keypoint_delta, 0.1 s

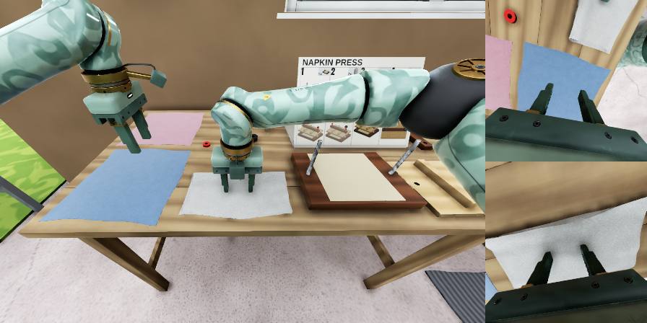R -11 340 282, 0 100 -1, 100 0 0, 54. L -246 219 325, 0 100 0, 2 0 -100, 49. Base. Head -3 41. Camera 360, 0 66 75, 100 0 0

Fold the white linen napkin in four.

R500503500 L500500500 B500500500
